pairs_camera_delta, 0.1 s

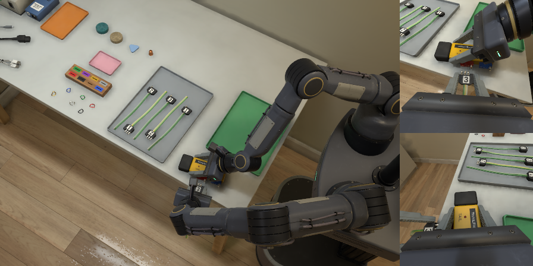R -14 113 1460, -73 11 67, 30 -84 46, 56. L -5 189 1415, 18 -28 94, 96 27 -10, 34. Camera 1358, 4 -48 -88

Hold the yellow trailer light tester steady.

R: position x=+0 y=+0 z=+0 rotation rx=+0.0 ry=+0.1 rz=+0.0 grip=-10 | L: position x=+1 y=-4 z=+2 rotation rx=+0.5 ry=+0.1 rz=+0.0 grip=-34
